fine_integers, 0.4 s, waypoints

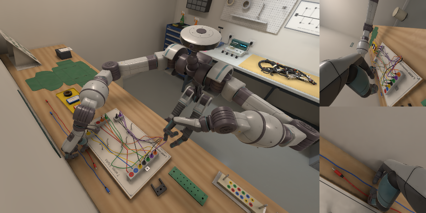R 947 -120 0, -10 0 -100, 100 0 -10, 4, tips 24 41 133, 27 75 134, 9 54 93. L 653 248 223, 60 -11 -79, 2 99 -12, 9, tips 21 -37 153, 23 -79 155, 9 -54 93. Base. Camera 1007 428 777, -59 -45 -67, -67 73 11
94672,-11975,23,-21725,-21728,1134,359,2413,4075,13328,2664,7517,13438,860,5432,9320,65315,24832,22347,-248,24965,-1588,912,2149,-3705,15345,2345,-7905,15476,893,-5408,9304,0,0,0

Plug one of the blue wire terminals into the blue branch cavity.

94646,-11986,-406,-21705,-21707,1234,0,2432,4781,13330,2737,6917,13555,807,5391,9296,65359,24815,22292,-216,24874,-1523,883,2138,-3709,15344,2312,-7918,15479,893,-5407,9312,-81,15,0
